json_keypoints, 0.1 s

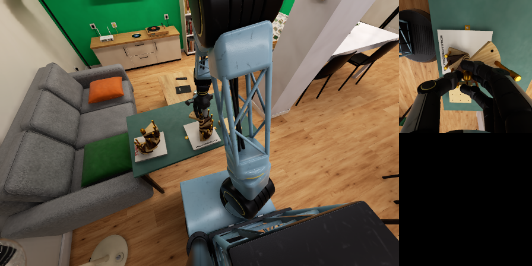R 575 20 978, -1 0 -100, 99 10 -1, 20, tips 0 -19 176, 30 -2 169, 0 25 178, -30 -2 169. Base. Camera 8 185 1639, 54 -14 -83, -25 -97 0
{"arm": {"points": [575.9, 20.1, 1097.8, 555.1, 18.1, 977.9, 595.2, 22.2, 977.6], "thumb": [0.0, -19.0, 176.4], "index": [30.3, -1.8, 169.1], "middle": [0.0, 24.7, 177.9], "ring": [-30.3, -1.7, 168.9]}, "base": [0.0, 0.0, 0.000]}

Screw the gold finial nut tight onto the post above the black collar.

{"arm": {"points": [580.3, 20.8, 1097.7, 567.5, 25.3, 977.8, 591.7, 17.1, 977.6], "thumb": [0.0, 3.0, 166.6], "index": [30.3, -1.8, 169.3], "middle": [0.0, 8.7, 172.7], "ring": [-30.3, -1.6, 168.8]}}
